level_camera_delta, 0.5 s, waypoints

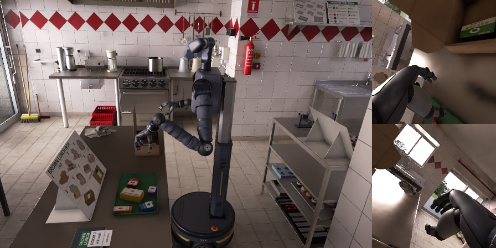R -164 738 2045, -66 74 -8, -74 -67 -10, 35, tips 15 22 124, 21 73 125, 4 72 125, -13 73 122, -28 75 109. L -227 732 1370, -6 96 -26, 86 -8 -50, 65, tips 15 -7 125, 24 -87 126, 6 -87 125, -10 -40 66, -21 -40 59. Base. Camera 1740, 1 38 93, 100 -3 0

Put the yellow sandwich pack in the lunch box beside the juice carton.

R500500500500500500499t500500500i500500500m500500499r500500500l500500500 L487495452457553497502t500500500i500500500m500499500r500500500l500500500 B500500500
